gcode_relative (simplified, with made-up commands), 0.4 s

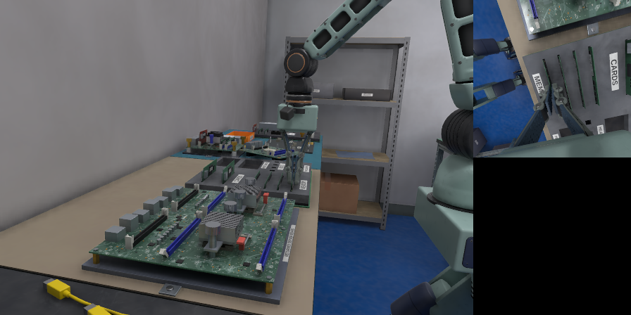R 397 -90 23, 0 0 -100, 100 0 0, 2. Base. Camera 354 792 252, 21 -96 -21, -97 -22 3

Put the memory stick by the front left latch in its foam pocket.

G91 G1 X0.0 Y0.0 Z0.0 A0.0 B0.0 C0.0 S14.0
